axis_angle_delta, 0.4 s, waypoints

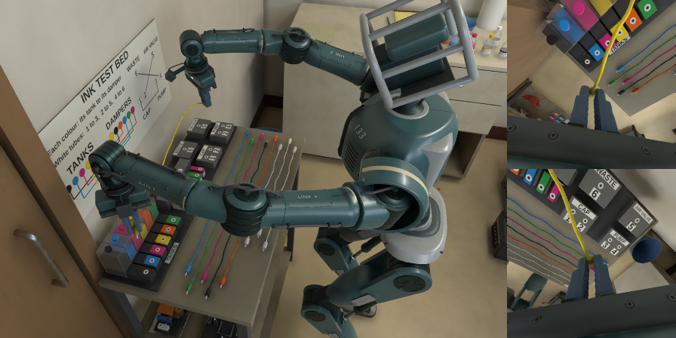R 604 -132 233, -7 -9 -99, 78 -62 0, 10. L 599 367 215, -6 9 -99, -82 -57 0, 10. Base. Camera 142 836 986, 22 -67 -71, -96 -28 -3

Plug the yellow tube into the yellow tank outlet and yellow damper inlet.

right position: 2.2 7.2 -0.3; rotation: 0.51 -0.52 -0.69 17.9; gripper: 0.0
left position: 3.1 -2.8 2.1; rotation: -0.57 -0.50 0.65 16.0; gripper: 0.0
base: 0.0 0.0 0.0
